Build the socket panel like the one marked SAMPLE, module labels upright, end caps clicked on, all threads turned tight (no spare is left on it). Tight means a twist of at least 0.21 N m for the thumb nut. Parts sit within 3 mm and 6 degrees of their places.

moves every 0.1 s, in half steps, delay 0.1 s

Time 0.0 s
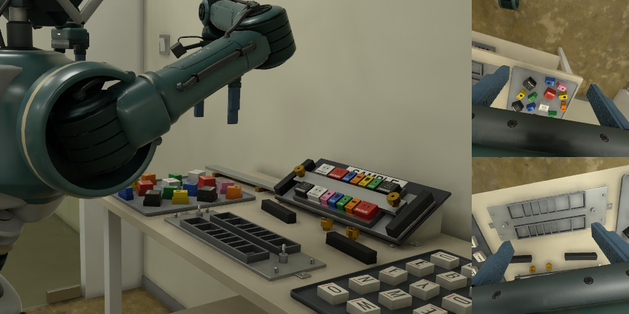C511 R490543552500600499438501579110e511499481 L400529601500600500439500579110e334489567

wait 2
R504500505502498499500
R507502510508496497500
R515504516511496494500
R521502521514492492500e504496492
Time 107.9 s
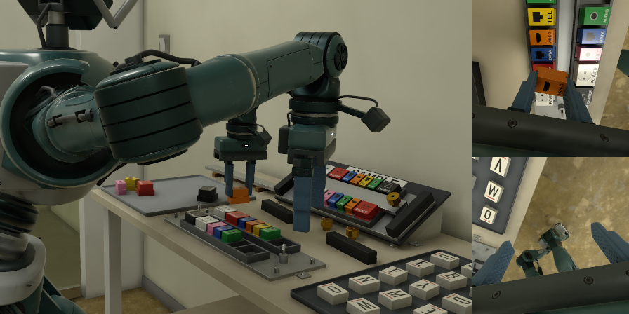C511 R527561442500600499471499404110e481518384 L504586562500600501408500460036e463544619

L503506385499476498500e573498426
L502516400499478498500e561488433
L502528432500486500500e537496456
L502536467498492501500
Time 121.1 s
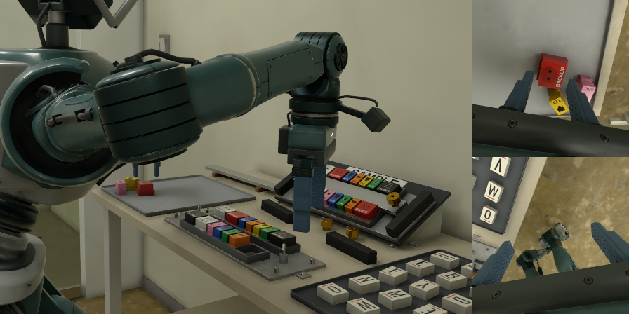C511 R527561442500600500471500404110e481518384 L439596648500600500406500466047e370524625

L499516498
L497534499
L497542499
L497536499
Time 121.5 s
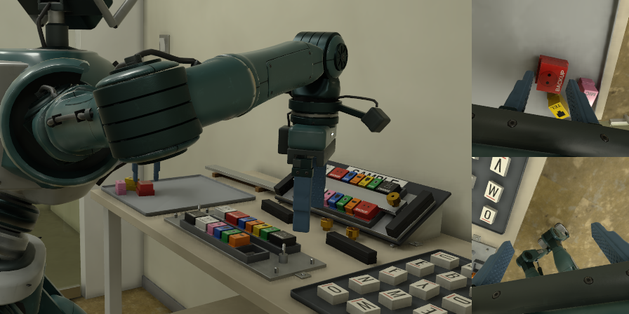C511 R527561442500600500471500404110e481518384 L439601648500600500406500466047e371524625

L499522498
hold
hold
L498500501500500500479
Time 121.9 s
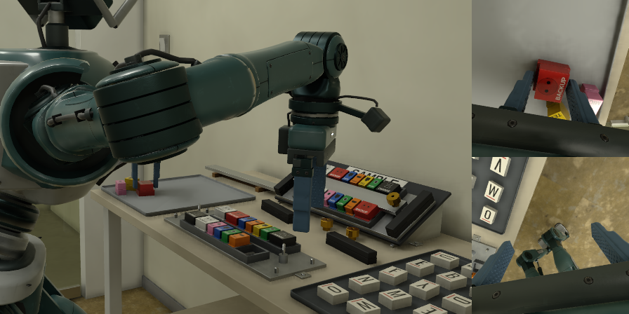C511 R527561442500600500471500404110e481518384 L439604648500600500406500466047e372524626

hold
L500500500
hold
hold
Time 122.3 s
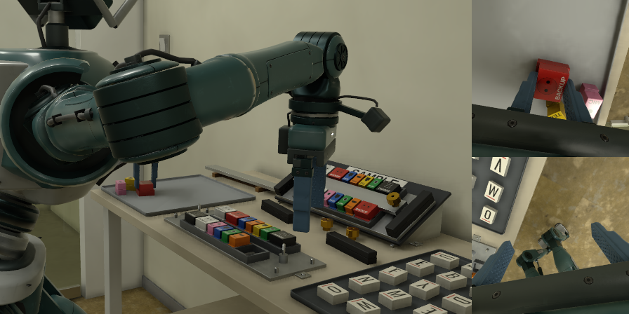C511 R527561442500600500471500404110e481518384 L439604648500600500406500466036e372524626

hold
L500472500
L502442499
L507416489e485504490
L518412471500498500500
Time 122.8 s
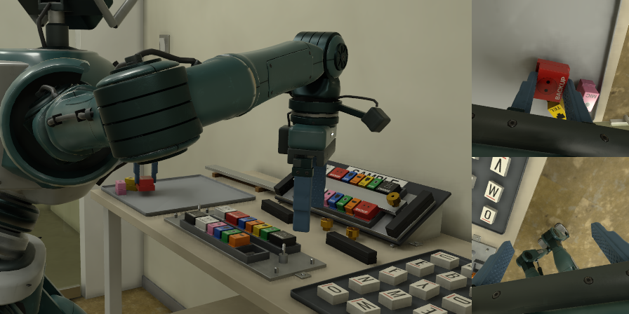C511 R527561442500600500471500404110e481518384 L439596647500600500406500466036e370523624

L539438439500496500500
L558472407500494500500
L566496391500494500500
L567500388500492500500
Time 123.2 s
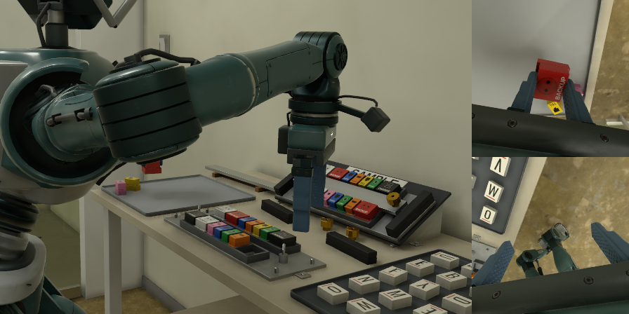C511 R527561442500600500471500404110e481518384 L448585633500600501407500463036e375524628

L569500387499492498500
L569502387499492498500
L567502388499494498500
L567500388500494500500
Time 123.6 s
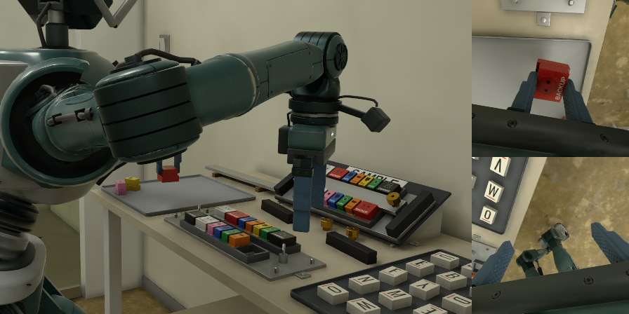C511 R527561442500600500471500404110e481518384 L462586610500600501409500459036e394530636

L567500388500492500500
L569500387500492500500e654538504
L569500387499492498500e656530487
L569500387499492498500e657526468
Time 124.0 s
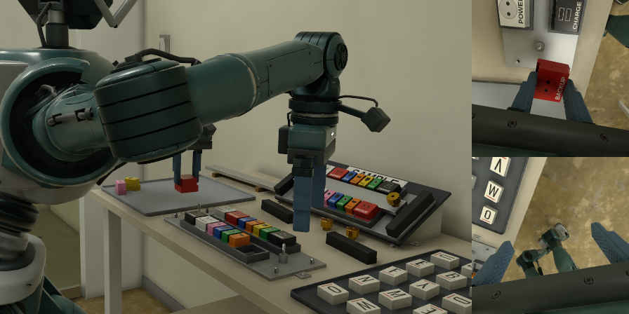C511 R527561442500600499471499404110e481518384 L476586587500600501411500454036e426538637

L566500386499494498500e649524454
L566500386499494498500e641514440
L566500386499494498500e631512427
L568500385500492500500
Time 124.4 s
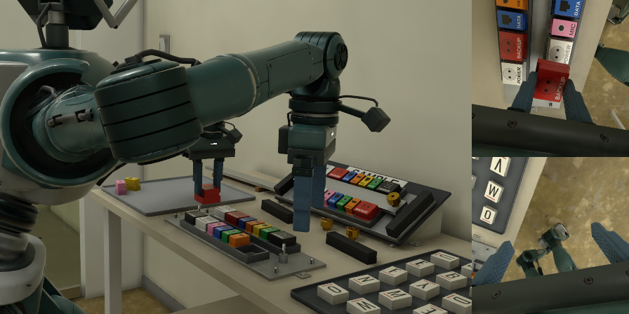C511 R527561442500600500471499404110e481518384 L489586563500600501413500450036e456541625

L567500388500492500500
L567502388499494498500
L563506393499494498500
L556512404499494498500
